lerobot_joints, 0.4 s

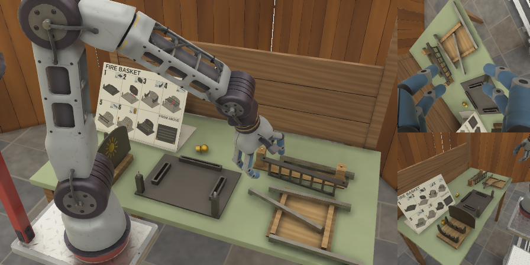R joints 67 -1 127 24 38 129, 447 -378 385, 35 -18 -92, -77 50 -39, 70, tips 18 -47 147, 18 39 147, -18 39 147, -18 -39 147. Torso joints 519. Base. Camera -338 -549 1057, 74 32 -59, 38 -93 -4
{"j1.pos": 67.1, "j2.pos": -1.1, "j3.pos": 126.9, "j4.pos": 24.0, "j5.pos": 38.2, "j6.pos": 128.5, "grip.pos": 56, "thumb_x.pos": 18.4, "thumb_y.pos": -47.0, "thumb_z.pos": 147.0, "index_x.pos": 18.4, "index_y.pos": 39.2, "index_z.pos": 147.0, "middle_x.pos": -18.4, "middle_y.pos": 39.2, "middle_z.pos": 147.0, "ring_x.pos": -18.4, "ring_y.pos": -39.2, "ring_z.pos": 147.0, "t1.pos": 518.7, "forward.pos": 0.0, "left.pos": 0.0, "turn_left.pos": 0.0}

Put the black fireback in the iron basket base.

{"j1.pos": 53.6, "j2.pos": -5.5, "j3.pos": 140.7, "j4.pos": 44.1, "j5.pos": 22.1, "j6.pos": 104.5, "grip.pos": 32, "thumb_x.pos": 18.4, "thumb_y.pos": -32.4, "thumb_z.pos": 147.0, "index_x.pos": 18.4, "index_y.pos": 20.3, "index_z.pos": 147.1, "middle_x.pos": -18.4, "middle_y.pos": 20.3, "middle_z.pos": 147.1, "ring_x.pos": -18.4, "ring_y.pos": -20.3, "ring_z.pos": 147.1, "t1.pos": 518.6, "forward.pos": 0.0, "left.pos": 0.1, "turn_left.pos": 0.0}
